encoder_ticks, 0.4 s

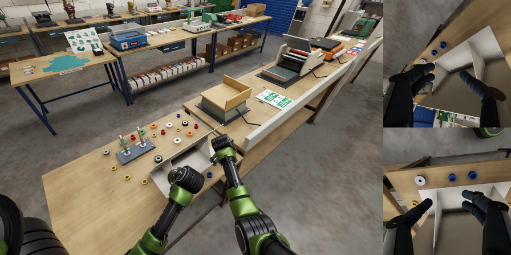R joints -20 30 70 -29 -71 -112, 684 -27 185, 13 18 -98, -77 64 1, 56, tips 0 -37 145, 12 36 147, -12 36 147. L joints -25 -2 118 -42 -102 -67, 508 121 234, 51 -12 -85, 0 99 -14, 47, tips 0 33 145, 12 -31 147, -12 -31 147. Torso joints 790. Base. Head 11 44. Camera 103 22 960, 71 13 -69, 18 -98 0
1816,2384,2839,1714,1244,772,56,0,-37,145,12,36,147,-12,36,147,1766,2030,3388,1566,883,1289,47,0,33,145,12,-31,147,-12,-31,147,790,0,0,2048,2168,2546

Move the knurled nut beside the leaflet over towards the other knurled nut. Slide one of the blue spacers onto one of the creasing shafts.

1814,2378,2852,1713,1238,771,57,0,-37,145,12,36,147,-12,36,147,1766,2024,3396,1566,882,1289,48,0,33,145,12,-32,147,-12,-32,147,790,73,-39,2048,2168,2546
